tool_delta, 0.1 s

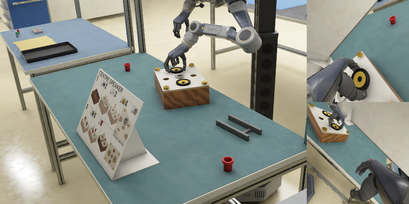R 127 628 2239, 0 100 0, -79 0 -61, 50, tips 14 14 124, 23 79 125, 6 80 125, -10 40 66, -22 39 59. L 64 696 1840, 0 100 0, 100 1 9, 65, tips 15 -6 124, 24 -86 125, 6 -86 125, -10 -42 56, -22 -42 51. Base. Camera 1630, -3 43 90, 100 8 0

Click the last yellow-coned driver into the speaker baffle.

R500500500 L500500496500500500487t500501500i500499500m500499500r500500500l500500500
